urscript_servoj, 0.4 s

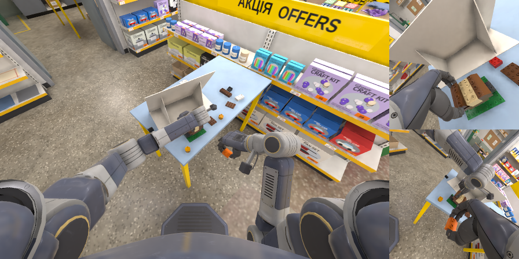R joints 4 -1 0 130 27 -100 -37, 359 -144 975, 0 0 -100, 71 70 0, 27, tips 16 27 124, 24 68 125, 6 69 125, -10 43 56, -22 42 51. L joints -1 47 -64 61 4 -87 92, 576 25 860, 0 1 -100, -80 -60 0, 57, tips 14 -10 124, 24 -82 125, 6 -83 126, -10 -43 56, -22 -42 51. Torso joints 663. Base. Head 0 56. Camera 118 -15 1512, 55 1 -83, 0 -100 -1
servoj([0.0735, -0.0239, -0.0001, 2.2633, 0.4749, -1.7461, -0.6538]) # right
rq_move(184) # right
set_thumb([0.016, 0.027, 0.124]) # right
set_index([0.024, 0.068, 0.125]) # right
set_middle([0.006, 0.069, 0.125]) # right
set_ring([-0.010, 0.043, 0.056]) # right
set_little([-0.022, 0.042, 0.051]) # right
servoj([-0.0138, 0.8210, -1.1211, 1.0635, 0.0693, -1.5187, 1.6033]) # left
rq_move(103) # left
set_thumb([0.014, -0.010, 0.124]) # left
set_index([0.024, -0.082, 0.125]) # left
set_middle([0.006, -0.083, 0.126]) # left
set_ring([-0.010, -0.043, 0.056]) # left
set_little([-0.022, -0.042, 0.051]) # left
set_torso([0.663])
set_base([0.000, 0.000, 0.0000])
set_head([0.0010, 0.9766])

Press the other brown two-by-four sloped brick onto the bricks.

servoj([0.0737, -0.0209, 0.0000, 2.2598, 0.4755, -1.7465, -0.6539]) # right
rq_move(223) # right
set_thumb([0.018, 0.043, 0.120]) # right
set_index([0.023, 0.060, 0.123]) # right
set_middle([0.005, 0.062, 0.123]) # right
set_ring([-0.011, 0.043, 0.056]) # right
set_little([-0.021, 0.041, 0.051]) # right
servoj([-0.0361, 0.8169, -1.1165, 1.0098, 0.0654, -1.4769, 1.6156]) # left
rq_move(143) # left
set_thumb([0.018, -0.049, 0.115]) # left
set_index([0.022, -0.061, 0.122]) # left
set_middle([0.005, -0.063, 0.122]) # left
set_ring([-0.010, -0.043, 0.055]) # left
